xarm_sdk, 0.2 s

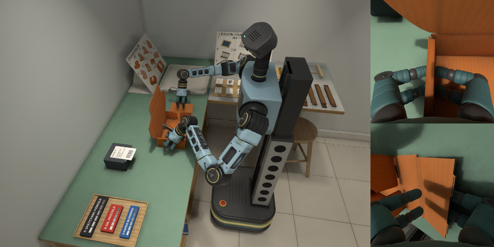R 464 -212 7, -1 51 -86, 0 -86 -51, 32, tips 19 -24 109, 19 24 109, -19 24 109, -19 -24 109. L 494 124 18, 60 7 -80, 3 -100 -7, 3, tips 19 9 106, 19 -10 107, -19 -10 108, -19 9 107. Base. Camera 212 992 1027, 14 -72 -68, -99 -16 -3
right.set_servo_cartesian([464.3, -211.7, 7.3, -149.0, 0.3, 0.2])
right.set_gripper_position(241)
right.move_thumb(18.6, -24.0, 109.1)
right.move_index(18.6, 23.9, 109.3)
right.move_middle(-18.6, 23.7, 109.3)
right.move_ring(-18.6, -23.8, 109.3)
left.set_servo_cartesian([493.9, 124.0, 18.5, -175.1, -37.0, -1.0])
left.set_gripper_position(22)
left.move_thumb(18.5, 8.7, 105.7)
left.move_index(18.6, -10.4, 107.3)
left.move_middle(-18.6, -9.9, 107.6)
left.move_ring(-18.6, 9.0, 106.7)
base.move(0.0, 0.0, 0.0)

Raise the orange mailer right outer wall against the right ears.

right.set_servo_cartesian([464.7, -189.1, 26.4, -141.0, 0.0, 0.2])
right.set_gripper_position(275)
right.move_thumb(18.6, -26.6, 111.1)
right.move_index(18.6, 27.7, 111.0)
right.move_middle(-18.6, 26.4, 111.1)
right.move_ring(-18.6, -26.8, 111.2)
left.set_servo_cartesian([494.6, 123.6, 11.4, -174.8, -38.1, -1.2])
left.set_gripper_position(0)
left.move_thumb(18.5, 0.2, 99.0)
left.move_index(18.6, 5.6, 92.2)
left.move_middle(-18.6, 5.7, 92.9)
left.move_ring(-18.6, -5.3, 93.2)
base.move(0.0, -0.1, 0.0)
